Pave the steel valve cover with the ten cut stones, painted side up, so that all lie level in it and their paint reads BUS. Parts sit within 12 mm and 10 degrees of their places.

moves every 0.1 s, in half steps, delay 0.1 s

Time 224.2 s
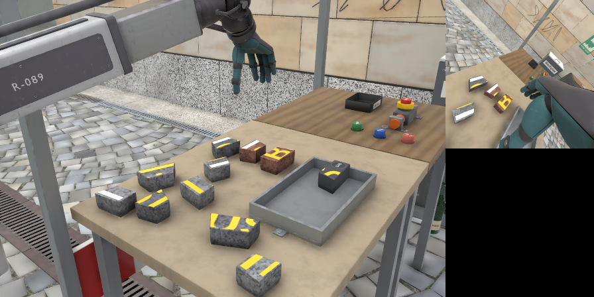C524 R513560483500600500552500586093t515490622i521603619m504605623r487605619l472601598e482516443

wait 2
Ri501500500r500493502l500498501
Ri502500500m501500500r500464501l501481507
Rm502500500r501442485l504457503
Rm502500500r503441464l509440481
Ri501500500r504464462l509453467
Rr503485473
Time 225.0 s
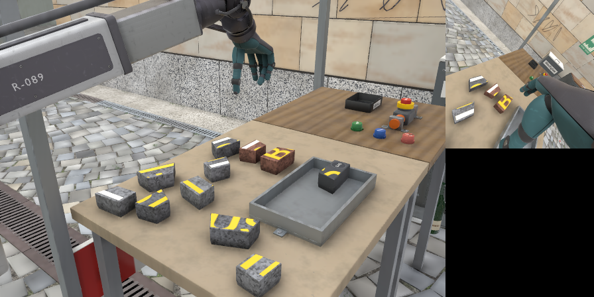C524 R513560483500600500552500586093t515490622i523603619m506605623r490539598l478545594e482516443

Rl502495489
Rr500499495l502499498
R502494500l501499497
R502480500r500500498l501499498e500480500
R500464502l501500498e500464500
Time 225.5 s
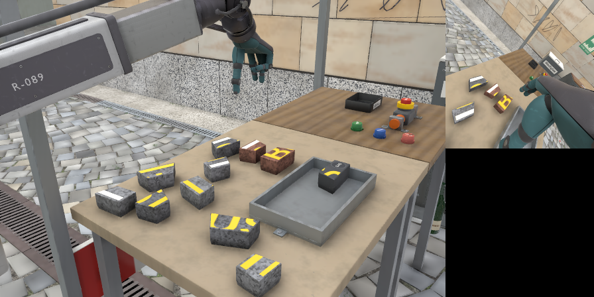C524 R513560483500600500552500586093t515490622i524603619m506605623r491532579l481532573e482514443

R500454502l501500499e500454500
R502452500e500452500
R502456500e500456500
R500470500e500468500
R500486502
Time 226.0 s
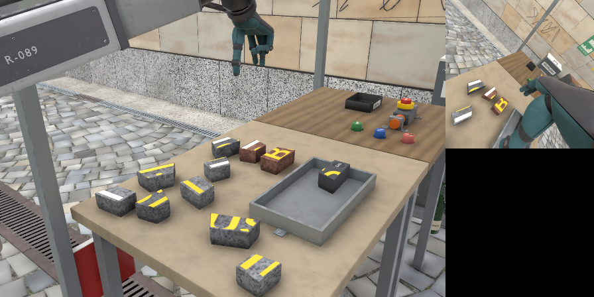C524 R513548483500600500552500586093t515490622i524603619m506605623r491532578l481532571e482503443

hold
hold
R502500500
hold
R500502502t500502500i500499501m500498500
R497512504500494500500t500506500i500496502m500494500
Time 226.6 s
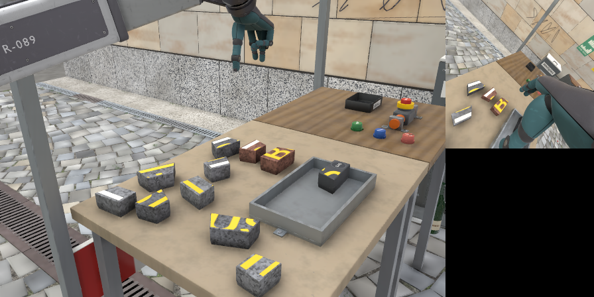C524 R513547483500600500552500586093t515490622i524603619m506605623r491532578l481532571e482503443

R493524507500488500500t500509500i500493502m500491500
R486544511500478500500t500510500i500491503m500490500
R479562514500466500500t500510500i500490502m500490500
R474578519500458500500t500511500i500491502m500489500
R472590521500454500500t500509500i500491501m500495500
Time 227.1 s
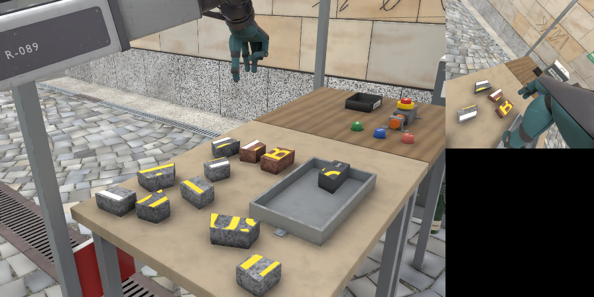C524 R509558485500600500534500594073t515504622i524591622m506591623r491532578l481532571e483514444

R469600523500452502500t500502500m500495500
R470606521500452502500
R469606523500452500500t500499500
R469604523500452500500t500502500
R470602521500452500500t500501500m500499500
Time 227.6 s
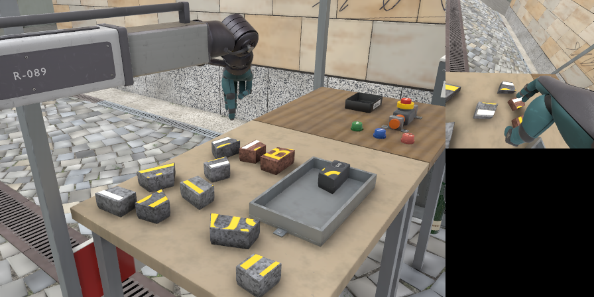C524 R500585491501600500490500600061t515508622i524584623m506585623r491532578l481532571e487537450

R472594521500454500500t500505500i500497500m500496500r500499498l501500498
R472582519500456502500t500501500i500501500m501500500r500499500l501500500
R477568516500464502500i500501500m500501500
R486548511500474500500
R493528507500484500500
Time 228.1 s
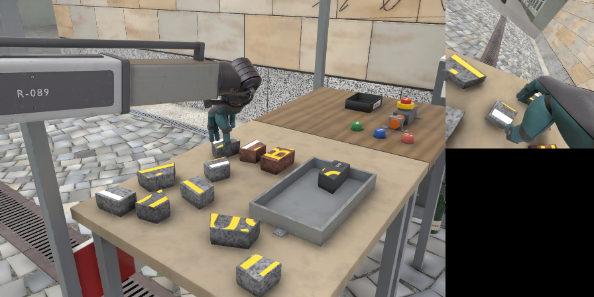C524 R493607496500600500454500589058t515511622i524584623m506584623r492531578l482532571e490554458

R497514504r500500499
hold
hold
hold
hold
R500518500500504500500
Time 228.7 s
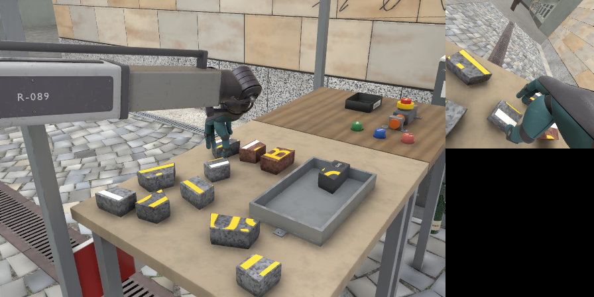C524 R492610497500600500450500586058t515511622i524584623m506584623r492531578l482532571e491556459

R502538500500506500500
R502548502
R502546500500502500500t500502500m500498500
R500532500t500506500i500496500m500495500
R500518500t500509500i500493500m500491500
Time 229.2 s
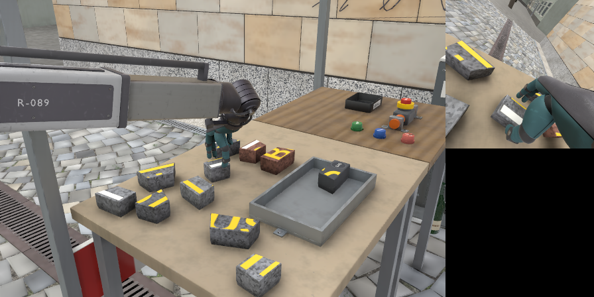C524 R493619497500600500452500588057t515512622i524584623m506583623r492531578l482532571e490565459

R500508500t500510500i500490500m500490500
Ri500490500m501500500
Rt500500499i500499500m500497499l501501500
R502502500t501514496i499494499m500490497r500499497l501500497
Rt503526492i498487498m499483495r500499496l502499496
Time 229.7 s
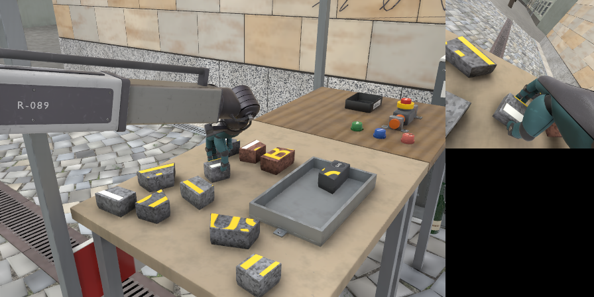C524 R492621497500600500452500588046t515517622i524578623m506578623r492531578l482532571e490565459

Rt503530491i498485498m499483495r500499496l502499496
R502498500t503532489i498483497m499480494r500499496l502499496
R502482498t503532489i499482497r500499496l501499496
R507464495r500499496l501499496
R518442479500496500500i499483497m500481495r500499496l501500496
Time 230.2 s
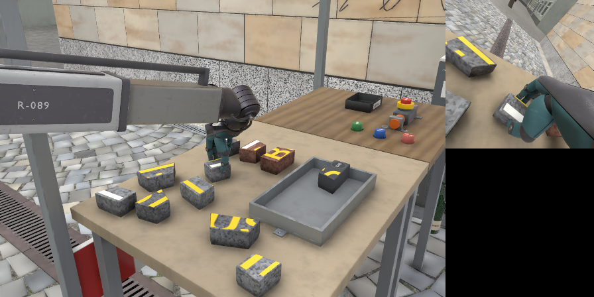C524 R493619496500600500452500588043t516518622i524576623m506576623r492529572l483530563e491562458

R532430461500494500500r500499496l501500497
R551434438500490500500r500499496l501500497
R566452421500486502500r500499496l500500498
R577474409500482502500
R581490406500482500500
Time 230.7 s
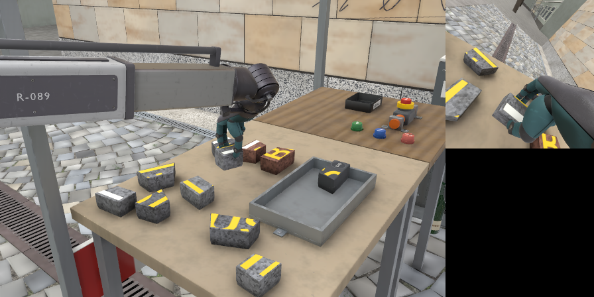C524 R505605482500600500445500583043t516518622i524576623m506576623r492528567l483530558e505551445

R582498404500482500500r500500497l500501499
R584500402498482500500
R582500404498482500500
R582500402498482500500
R582500402498482500500
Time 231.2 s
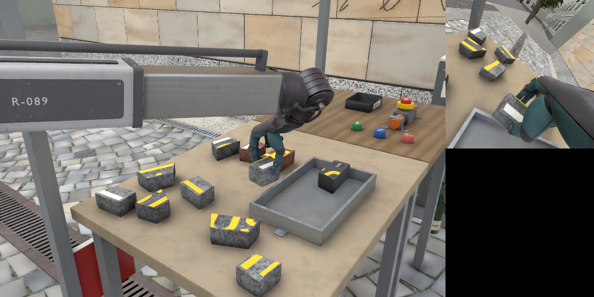C524 R526604456500600501432499573043t516518622i524576623m506576623r492528565l483531557e527551427

R579500407498482500500t502533489r499501498
R571502418498484500500
R560504430498488500500
R542506451498492500500
R524506470498494500500
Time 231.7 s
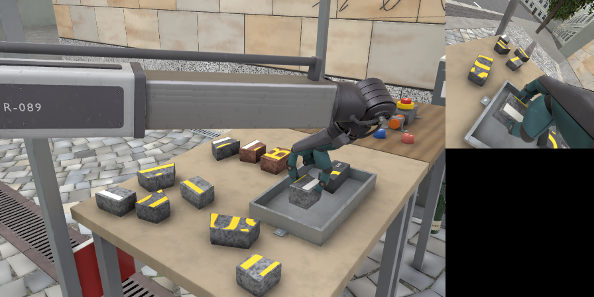C524 R545605434500600500423500563043t516518622i524576623m506576623r492528564l483531556e546552412

R510502490
hold
R500498502
hold
hold
hold
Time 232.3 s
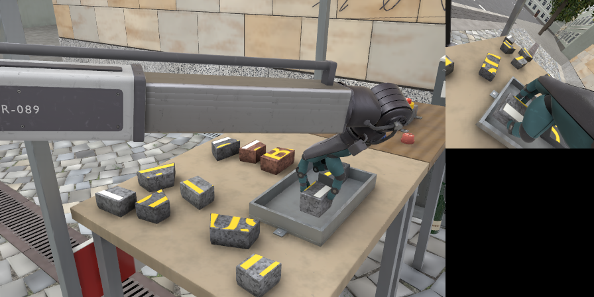C524 R547606431500600500421500562043t516518622i524576623m506576623r492528564l483531556e547553411

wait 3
R499502504
R501508504500498500500
R502514502
R500520502
R500524502
